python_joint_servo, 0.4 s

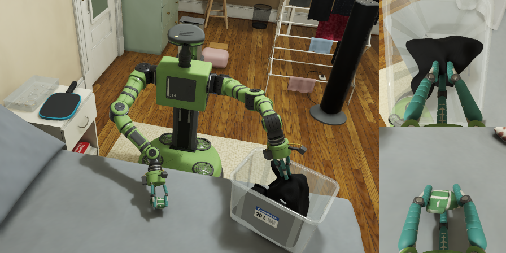R joints 78 13 -105 71 -158 36 30, 691 32 49, 78 32 -54, 63 -44 64, 49. L joints 109 38 -102 32 75 -88 -94, 623 529 286, 19 41 -89, 97 3 23, 18. Torso joints 375. Camera 1692 281 1222, -80 -11 -58, -18 98 6
right.servo_j([1.356, 0.232, -1.825, 1.247, -2.759, 0.631, 0.518])
right.gripper.move(0.049)
left.servo_j([1.911, 0.656, -1.781, 0.550, 1.316, -1.539, -1.647])
left.gripper.move(0.018)
torso.move(0.375)

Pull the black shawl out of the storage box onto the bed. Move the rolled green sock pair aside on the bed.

right.servo_j([1.334, 0.206, -1.825, 1.180, -2.760, 0.595, 0.508])
right.gripper.move(0.061)
left.servo_j([1.910, 0.651, -1.781, 0.541, 1.315, -1.539, -1.649])
left.gripper.move(0.011)
